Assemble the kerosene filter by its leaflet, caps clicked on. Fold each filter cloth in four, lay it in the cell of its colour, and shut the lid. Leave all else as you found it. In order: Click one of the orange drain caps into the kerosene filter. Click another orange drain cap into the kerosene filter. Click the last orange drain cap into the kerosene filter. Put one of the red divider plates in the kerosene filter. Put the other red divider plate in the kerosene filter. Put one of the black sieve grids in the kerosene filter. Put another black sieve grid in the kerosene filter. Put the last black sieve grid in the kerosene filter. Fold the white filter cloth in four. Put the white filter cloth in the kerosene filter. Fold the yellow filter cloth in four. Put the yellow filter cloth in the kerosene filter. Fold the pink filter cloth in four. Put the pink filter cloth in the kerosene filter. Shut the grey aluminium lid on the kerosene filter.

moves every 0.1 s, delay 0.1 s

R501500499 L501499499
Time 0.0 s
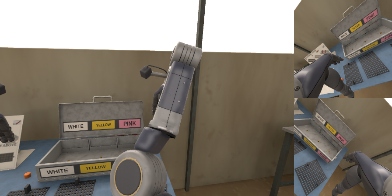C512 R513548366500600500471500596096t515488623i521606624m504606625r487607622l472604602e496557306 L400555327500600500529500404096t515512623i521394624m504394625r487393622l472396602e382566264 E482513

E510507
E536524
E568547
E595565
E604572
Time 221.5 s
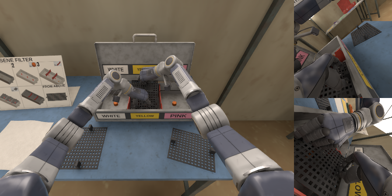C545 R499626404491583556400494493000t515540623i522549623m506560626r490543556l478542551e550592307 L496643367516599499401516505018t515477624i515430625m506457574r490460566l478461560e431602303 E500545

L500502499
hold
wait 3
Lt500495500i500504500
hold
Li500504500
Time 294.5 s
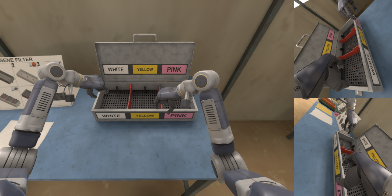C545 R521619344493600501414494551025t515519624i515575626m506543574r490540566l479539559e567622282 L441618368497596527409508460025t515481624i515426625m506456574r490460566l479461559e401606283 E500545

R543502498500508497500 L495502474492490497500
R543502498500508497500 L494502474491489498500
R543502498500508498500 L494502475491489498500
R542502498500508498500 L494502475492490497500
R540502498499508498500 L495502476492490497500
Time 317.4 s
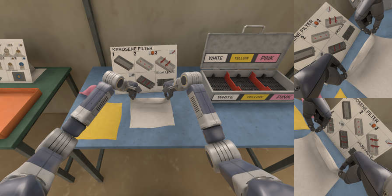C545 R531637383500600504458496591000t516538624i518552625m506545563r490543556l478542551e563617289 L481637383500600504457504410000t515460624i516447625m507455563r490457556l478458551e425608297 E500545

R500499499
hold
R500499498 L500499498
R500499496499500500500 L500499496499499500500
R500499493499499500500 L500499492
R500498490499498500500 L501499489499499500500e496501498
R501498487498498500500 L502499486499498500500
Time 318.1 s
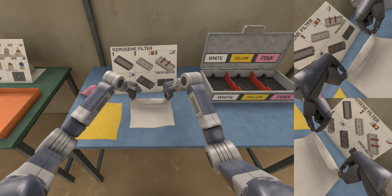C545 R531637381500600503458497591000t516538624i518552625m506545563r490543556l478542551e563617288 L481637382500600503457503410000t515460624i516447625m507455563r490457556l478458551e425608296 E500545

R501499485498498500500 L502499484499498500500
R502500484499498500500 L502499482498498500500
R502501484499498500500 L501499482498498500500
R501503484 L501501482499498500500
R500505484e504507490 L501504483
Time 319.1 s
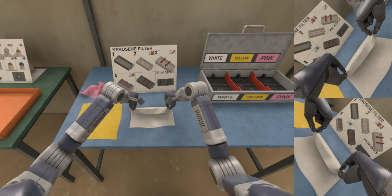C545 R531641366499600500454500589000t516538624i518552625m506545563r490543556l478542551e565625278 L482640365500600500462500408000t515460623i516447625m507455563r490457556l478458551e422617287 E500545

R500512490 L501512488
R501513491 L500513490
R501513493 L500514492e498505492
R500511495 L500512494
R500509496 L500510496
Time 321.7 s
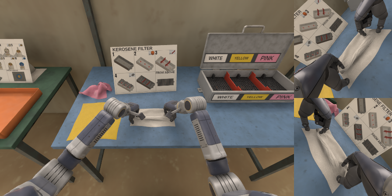C545 R532653359500600500454500589024t516520624i516575625m507544571r490540564l479539558e563632268 L483653357500600500462500408025t515481624i515426625m507456570r490459563l479460557e422624277 E500545

R501500496t499489500r500500501l500500501 L500500496i500490499
R501500496t500499500i500501500r500500501l500500501 L500500496i500495500r500500502
R500500496t500506500i500499500 L500499496i500499500r500500502l500500501
R500499496t501515500i501490499m500500499r500500499l500500499 L500499496i500502501
R500499496t501521498i502482498m500500497r500500497l501500497 L500500496i500504501
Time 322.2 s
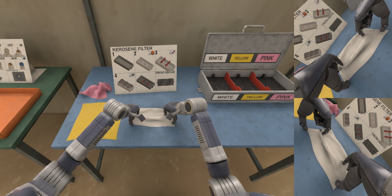C545 R532653357500600500454500589034t515513624i515580625m507544574r490540566l479539559e563632266 L483653355500600500462500408034t515484624i515414624m507456574r490460565l478460559e422625276 E500545

R500500496t501522496i502479496 L500500497i500505501
R500500496t501513498i501488498m500500497r500500497l501501497 L501500496i500506500
R500499496t500504500i500496500m500500497r500500497 L501500496i501507500
R500499497t500498502i500502502m500500497l500500498 L500500496i501506500
Ri499502501m500500497r500500497l500500498 L500500497i501505500
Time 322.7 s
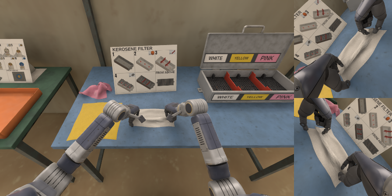C545 R532653355500600500454500589003t516534622i517560623m507544569r490540561l479540555e563633264 L483653353500600500462500408030t515484624i515421625m507456574r490460566l478460559e422626275 E500545

Ri499502501m500500497r500501498
Rt499499501l500501499 Li500503500
Rt499498501m500500501r500501501l500501501 Li500502500
R500499499i500501501l500500501
R500498499t500497501i500502501m500500502r500500502l500500502 L500499499i500501500
R500496499t500494501i500504501m500499504r500499504l500499504 L500497499
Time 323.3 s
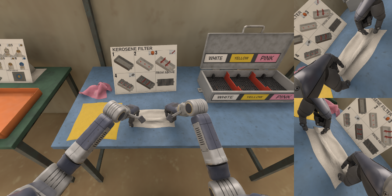C545 R532653355500600500454500589006t515532624i516563625m507544567r490541560l479540554e563633264 L483653353500600500462500408029t515484624i515424625m507456574r490460566l478460559e422626274 E500545

Rt500493500i499505500m500498504r500499505l500499504
Rt500495500i499505500m500499504l500499504 Li500499500
Rt500497500l500500502 Li500498500
Ri500501500
Rm499501501
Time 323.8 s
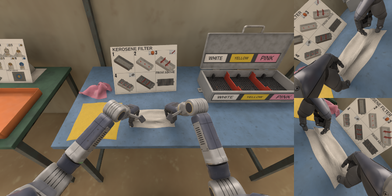C545 R532652355500600500454500589016t515525624i515569625m507542572r490540565l478539560e563633265 L483652353500600500462500408029t515484624i515423625m507456574r490460566l478460559e422626275 E500545

hold
Rt500504500i500496500m500501502 Lt500496500i500504500
Rt500505500i500495500m500501501 L499499500t500495500i500505500
R501499500t500505500i500495500 L499499502t500495500i500505500
Rt500504500i500495500 Lt500496500i500505500
R501500501t500504500i500495500 L500500502t500496500i500504500
Rt500504500i501494500 L500500502t500496500i500505500
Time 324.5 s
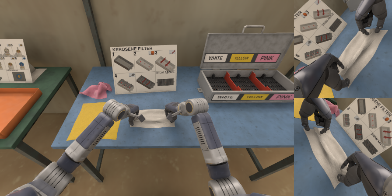C545 R532652355500600500454500589009t515530624i515564626m506544574r490540566l478539560e563633265 L483652354500600500462500408021t515479624i515428625m507456574r490460566l478460559e422626275 E500545

R500499500t500504500i501494500 L499499502t500496500i500505500
R500499500t500504500i501494500 L499499502t500496500i500505500
Rt499504500i500494500 L499499502t500496500i500505500
Rt499504500i500494500 L499500502t500496500i500505500
Rt500504500i501494499 L499500502t499496500i500505500
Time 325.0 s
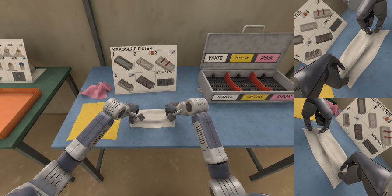C545 R532652356500600500454500589000t515536624i516555626m506544574r490540566l478539560e563632265 L482652355500600500462500408012t515473624i515436625m507456574r490460566l478460559e422625276 E500545

Rt500505500i501493498 L500499502t499496500i500505500
Rt500506499 L500499502t500496500i501505500
Rt500504499i500497499 L499499502t500495500i501505500
Rt501511496i502489496m500500499r500500499l501500499 Lt500495500i501505500
Rt502519493i503480492m500500497r500500497l501500497 L500500500t500495500i500505500
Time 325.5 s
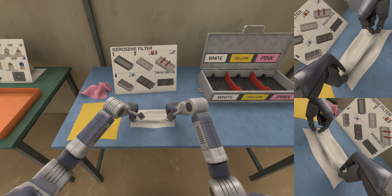C545 R532652356500600500454500589000t515537625i516553626m506544574r490540566l478539560e563632265 L482652357500600500462500408002t515467624i516443626m507456574r490460566l478460559e421624277 E500545

Rt503524490i505475489 Lt500495500i500506499
Rm500500497r500500497l501500497 Lt500495500i501507499
Rm500500497r500500497l501500498 Lt500494499i501506498
Rm500500497l500500498 Lt500492499
Rm500500497r499500497l500500498 Lt500492498i501506498
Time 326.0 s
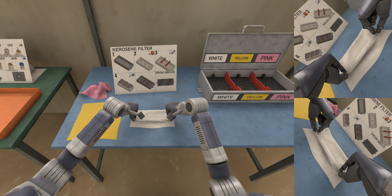C545 R532652356500600500454500589000t515538625i517552626m506544570r491540562l479539556e563633265 L482652357500600500462500408000t515463625i516447626m507456574r490460566l478460559e422624278 E500545

Rm500500497l500500498 Lt501482494i503515494m500500498r500500498l501500499
Rm500500497r500501497l500501498 Lt502474490i504522490m500500497r500500497l501500497
Rm500500497r500501498l500501498 Lt501472489i503524488m500500497
Rm500500497 Li502524488m500500497r500500497l501500498
Rm500501498r500501499l500501499 Lm500500497r500500497l500500498
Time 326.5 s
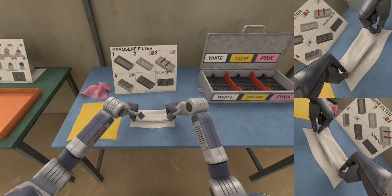C545 R532652356500600500454500589000t514538625i517552626m506544565r490541557l479540552e563632265 L482652357500600500462500408000t516461625i517448626m507456571r490460563l479460556e422624278 E500545

Rl500501499 Lm500500497l500500498
R500498500m500501499r500501499 L499498500m500500497r500500497l500500498
R500496500r499501499 L499496500m500500497l500499498
R500493500r499502499 L500493501m500500497r499499497l500499498
R500490501 L501490501m500500497l500499498
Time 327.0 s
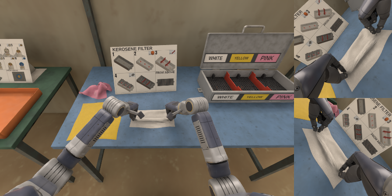C545 R532651356500600500454500589000t514538625i517552626m506545563r490542556l478541551e563632266 L482651357500600500462500408000t515461625i516447626m507456566r491460559l479460553e421624278 E500545

R500488503 L500487502m500500497
R500486504 L500486504m500499498r500499498l500499499
R500486506 L500486507l500499499
R500486508 L500486508r500499499
R500487508 L500487508r500498499
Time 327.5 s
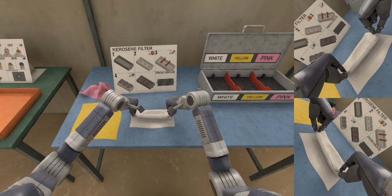C545 R532645359500600500454500589000t514538625i517552626m506545563r490543556l478541551e564630270 L482644360500600500462500408000t515461625i516447626m507455563r490458556l478458551e421621282 E500545

R500487508 L500487508e498489513
R500489507 L499489507
R500491505 L500492505
R500494503 L500494503
R500496501 L500496501
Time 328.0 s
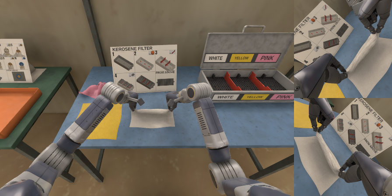C545 R532639363500600500454500589000t514538625i517552626m506545563r490543556l478541551e565626276 L482639364500600500462500408000t515461625i516447626m507455563r490457556l478458551e421616287 E500545

hold
L500499499
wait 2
R500499501 L500499501
R500499503 L500498503
R500498507 L500497507
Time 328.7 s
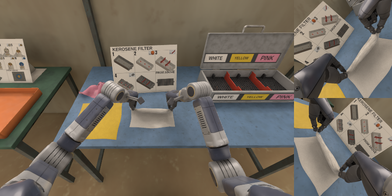C545 R532638364500600500454500589000t514538625i517552626m506545563r490543556l478541551e565626277 L482638365500600500462500408000t515461625i516447626m507455563r490457556l478458551e421616288 E500545

R499496511 L500497511
R499495516 L500496515
R500495519 L500494518
R501495520 L499495519
R500496520 L500497519
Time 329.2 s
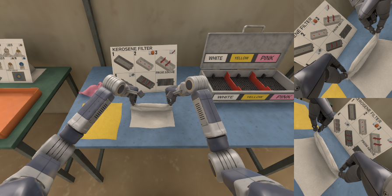C545 R532636372500600500454500589000t514538625i517552626m506545563r490543556l478541551e565622283 L482636373500600500461500408000t515461625i516447626m507455563r490457556l478458551e423612293 E500545

R500501520 L500501519
R500505519 L500506519
R499508519 L499508519
R499509519 L499509518
R500510518 L500510517
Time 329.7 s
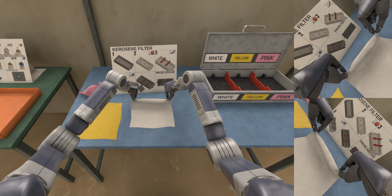C545 R532639384499600500454500589000t514538625i517552626m506545563r490543556l478541551e564615290 L482639384500600500462500408000t515461625i516447626m507455563r490457556l478458551e427607298 E500545

R500511516 L500511516
R500513515 L500512515
R500514513 L499513513
R500512511 L500513510
R500509508 L499510508
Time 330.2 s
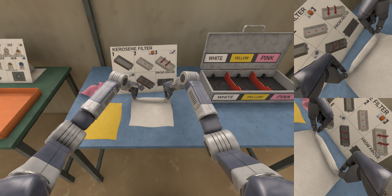C545 R533646392499600500454500589000t514538625i517552626m506545563r490543556l478541551e562611295 L482646393500600500462500408000t515461625i516447626m507455563r490457556l478458551e432604302 E500545

R500506505 L500505505
R500504502 L500502502
L500501500
hold
R500499499
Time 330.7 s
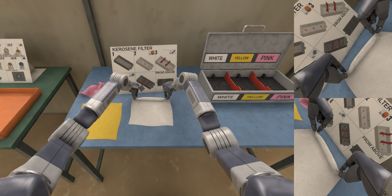C545 R533649395499600500454500589000t514538625i517552626m506545563r490543556l478541551e560609297 L482649396500600500462500408000t515461625i516447626m507455563r490457556l478458551e434603303 E500545

hold
Ri504477489 Li505525488
Rt502514495i502488495m500499503r500499502l500500501 Lt501485494i502514494m500500502r500501502l500501501
Rt501494499i500508500m500498507r500499503l501497503 Lt500506499i499492500m500501506r500502506l501501503
Rt500480500i498522500m500499507r500498508l501498507 Lt500521499i499478500m500503509r500501506l501503506
Rt501477500i499526500m500500505r500499505 Lt500524499i499475499m500501507r500502508l501502507
Rt500483500i499518499l500500504 Lt500518500i499482499m499500505r500501505
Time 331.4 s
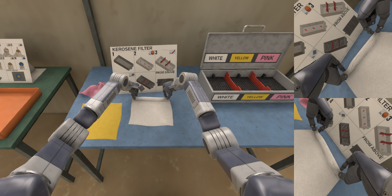C545 R533649395499600500454500589004t515532624i516559626m506543569r490541560l479539555e560609297 L482649395500600500462500408003t515467624i516440626m507457569r490458560l479460554e434603303 E500545

Rt500494500m500500502r500500502 Lt500506500i500494500r500501503
Ri500501500m500500504l500500502 Lr500500501l500500501
Rr500500502 Li500501500
Rr500500502
Ri500499500
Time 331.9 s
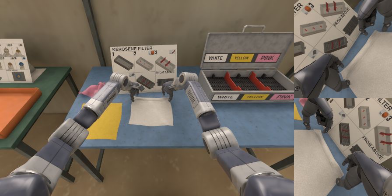C545 R533649395499600500454500589029t515516625i515578626m506544574r490541565l478539560e560609297 L482649395500600500462500408028t515483624i515423625m506457574r490460566l479461559e434603303 E500545

Rr500499501
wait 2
R500498499
R500494499 L500495499
R500489498 L500490499e499493504
R500482498 L500483498
R500478496500502500500 L500479496500499500500
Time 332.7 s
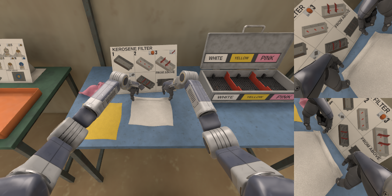C545 R533646395499600500454500589029t515517625i515577625m506544574r490540566l478539560e561608297 L482646395500600500462500408028t515483624i515423625m506457574r490460566l479461559e434602303 E500545

R501485488499507503500 L499483489500495497500
R502496480498513506500e507517486 L498492482499490495500
R503502476498516507500e507521481 L499501477498488493500
R503503475498517507500 L499503475498487493500
R503504475498517507500 L499504474499486493500
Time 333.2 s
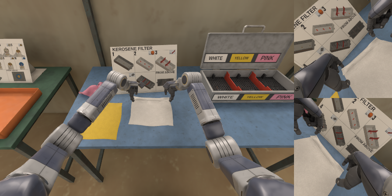C545 R533642387491600499473498596029t515517625i515577625m506544574r490540566l478539560e563614292 L482642388508600499476501403028t515483624i515423625m506457574r490460566l479461559e429606300 E500545

R502503477498516507500 L499504475499487493500
R502503480498513506500 L499503479498489494500
R502503484498510504500 L499502484499491495500
R502502489499507503500 L500502489499494497500
R501500493499504502500 L499501492499497498500e497502497
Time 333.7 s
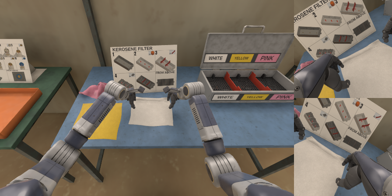C545 R534644376480598500498500600029t515517625i515577625m506544574r490540566l478539560e562624281 L482643377520598500497501400028t515483624i515423625m506457574r490460566l479461559e426616290 E500545

R500500497
R499499499500501500500 L500500498500500500500
hold
hold
R500501499t500499500i500501500 L500500500t500502500i500498500
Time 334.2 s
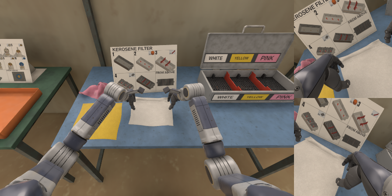C545 R534644375479598500501500600029t515517625i515577625m506544574r490540566l478539560e562625279 L482644376521598500499500400028t515483624i515423625m506457574r490460566l479461559e425617289 E500545

R500502500 L500501501
R500504500 L500504502500501500500t500501500
R500506501500501500500i500501500 L500506503
R501510501500502500500 L500509505500502500500
R501511502500503500500 L500510506
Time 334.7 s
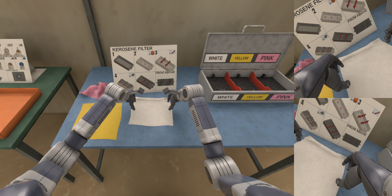C545 R534646376479598500502500600030t515516625i515578625m506544574r490540566l478539560e562626279 L482646377520598499498500400030t515485624i515422625m506457574r490460566l479461559e426617289 E500545

R500512502 L499511506500502500500
R500511502500502500500 L499511505501502500500
R500510501 L499510503
R500507499 L500508500500501500500
R500505499 L500505499
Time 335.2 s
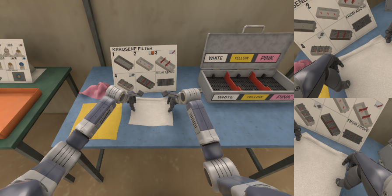C545 R534653377479598501506501600030t515516625i515578625m506544574r490540566l478539560e561626278 L482652380520598499494500400030t515485624i515422625m506457574r490460566l479461559e427617289 E500545

R500503499 L500503499
L500502499
hold
Rt500499500
hold
Rt500504500i500496500 Lt500496500i500504500
Rt500505500i500495500 Lt500495500i500505500
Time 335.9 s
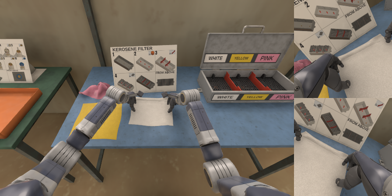C545 R534653378479598501506500600030t515516625i515578625m506544574r490540566l478539560e561627278 L482653381521598499494500400030t515485624i515422625m506457574r490460566l479461559e427617290 E500545

hold
Rt500505500i500495500 Lt500495500i500505500
Rt500505500i500495500
Rt500505500i500495500 Lt500495500i500505500
Rt500506500i500495500 Lt499495500i500505500
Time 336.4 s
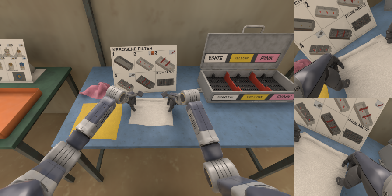C545 R534653378479598501506500600023t515520625i516572626m506544574r490540566l478539560e561627278 L482653381521598499494500400023t516481625i515428625m506457574r490460566l479461559e427617290 E500545

Rt499506500i499495500 Lt499495500i500505500
Rt499506500i499495500 Lt499495500i500505500
Rt499507500i500494500 Lt499494500i500505500
Rt500507499i501494500 Lt499494500i500505500
Rt500508499i501493500 Lt499494500i500505500
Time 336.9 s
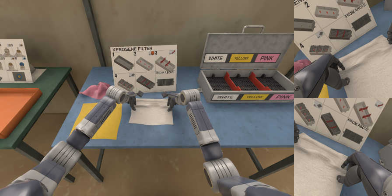C545 R534653378479598501506500600013t515526625i515565626m506544574r490540566l478539560e561627278 L482653381521598499494500400015t516476625i516435626m506457574r490460566l479461559e427617290 E500545

Rt500507499i501493499 Lt499493499i500506500
Ri500493500 Lt499493499i500506500
Rt499504500i500494500 Lt499494500i500506500
Rt499505500i500494500 Lt499495500i501506500
Ri501495499 Lt499495500i501506500
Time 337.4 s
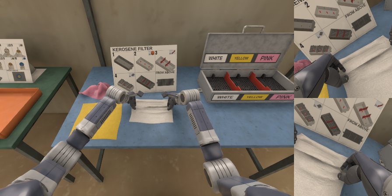C545 R534653378479598502506500600003t515532625i516558627m506544574r490540566l478539560e561627278 L482653381521598499494500400003t516469625i516443626m506457574r490460566l479461559e427617290 E500545

Rt500507499i501498499 Lt499493499i501507499
Rt499508499 Lt499493499i501508498
Rt500507498i501493498
Rt500514495i502485495m500500497r500501498l501500498 Lt500485495i502514495m500500498r500500498l500500499
Rt502521492i504477491r500500497 Lt502477492i504521491m501500497r500500497l501500497
